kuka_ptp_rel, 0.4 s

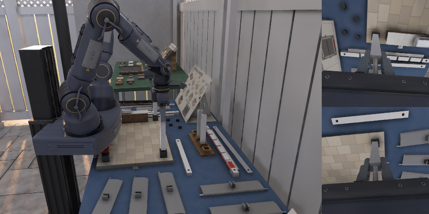R joints -19 29 2 113 -27 48 32, 394 -104 993, 0 0 -100, 14 -99 0, 21. L joints 20 9 6 124 -29 46 -76, 335 313 994, 0 0 -100, -99 -14 -1, 21. Torso joints 576. Base. Camera 427 -1122 1428, -4 93 -35, 100 3 -2

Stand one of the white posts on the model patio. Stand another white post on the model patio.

R: PTP_REL {A1 0.11, A2 1.14, A3 -0.46, A4 0.51, A5 -0.61, A6 -1.68, A7 0.45}
R: GRIP(0.1)
L: PTP_REL {A1 0.24, A2 1.44, A3 -0.51, A4 0.50, A5 -1.10, A6 -1.92, A7 0.74}
L: GRIP(0.0)
